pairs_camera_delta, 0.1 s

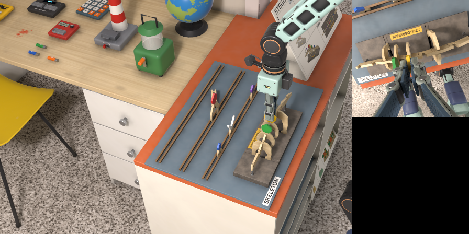R 283 -10 1502, 9 68 72, 47 -67 57, 5. Base. Camera 1277, -9 -68 -73

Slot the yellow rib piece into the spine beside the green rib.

position x=+1 y=+5 z=+6 rotation rx=+0.0 ry=-0.1 rz=+0.1 grip=-5 | base forward=+0 left=+0 turn_left=+0.0
